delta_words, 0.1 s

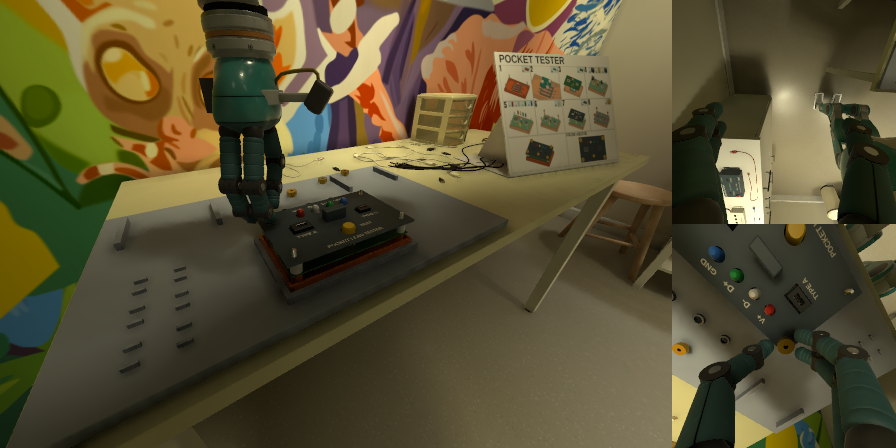R -85 130 264, 0 100 -4, -12 -4 -99, 23, tips 0 -20 146, 12 19 147, -12 20 147. L -557 -181 -146, 0 100 0, 86 0 52, 126, tips 0 75 145, 12 -74 147, -12 -74 147. Base. Head -31 31. Camera 206, 0 51 86, 100 0 0

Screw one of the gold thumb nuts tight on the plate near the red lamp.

R left 2 up 1 ccw 29 open 1t500499500i500500500m500500500 L right 0 B500500500 E501500
